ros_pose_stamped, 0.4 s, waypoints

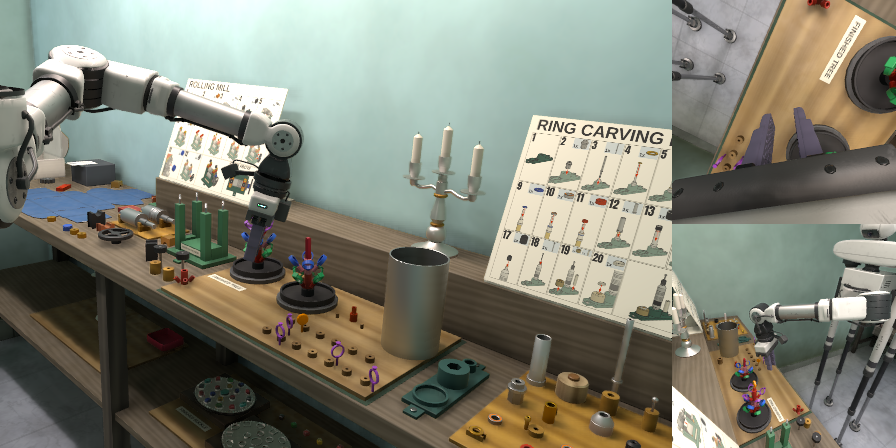R 705 -11 118, -14 19 -97, 83 56 -1, 24. Camera -34 -705 461, 80 54 -27, 58 -81 7
pose: {position: {x: 0.7053, y: -0.0110, z: 0.1182}, orientation: {x: -0.468, y: -0.875, z: -0.051, w: 0.108}}
gripper: {position: 0.0243}

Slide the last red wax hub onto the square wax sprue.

pose: {position: {x: 0.6900, y: 0.1513, z: 0.0735}, orientation: {x: -0.526, y: -0.850, z: -0.005, w: 0.009}}
